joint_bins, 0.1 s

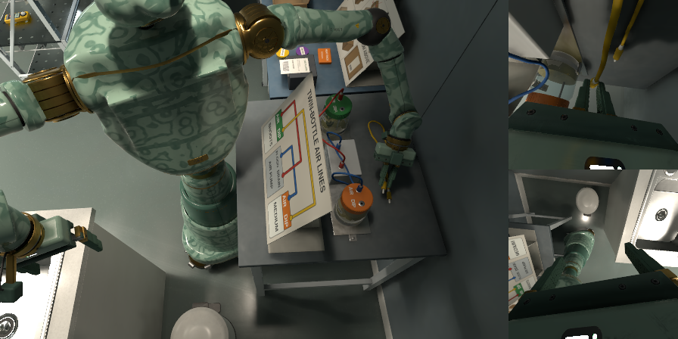R joints 130 61 -110 115 -107 117 -168, 372 -294 1321, 0 0 -100, 0 -100 0, 110. L joints 17 81 -64 74 -22 37 -117, 354 531 954, 54 -40 -74, 57 82 -3, 14. Torso joints 511. Base. Camera 657 16 1959, -45 13 -89, 36 93 -5

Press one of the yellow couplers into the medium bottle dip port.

128 128 128 128 128 128 128 255 135 131 127 130 113 137 134 0 128 128 128 128
